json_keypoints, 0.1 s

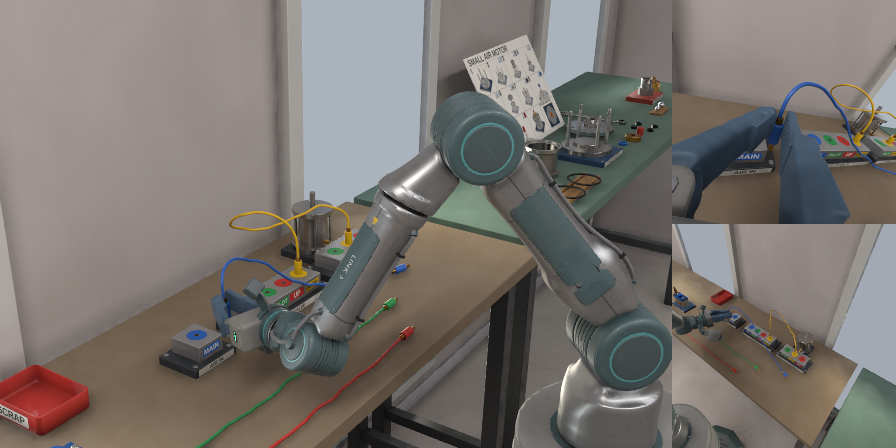R 650 18 965, 76 -64 -11, -64 -76 5, 11. Camera 169 1268 1664, 21 -90 -39, -97 -23 0
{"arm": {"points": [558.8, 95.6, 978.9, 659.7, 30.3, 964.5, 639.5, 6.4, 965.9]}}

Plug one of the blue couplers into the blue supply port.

{"arm": {"points": [566.3, 75.2, 968.9, 680.3, 35.8, 963.2, 669.0, 11.9, 963.8]}}
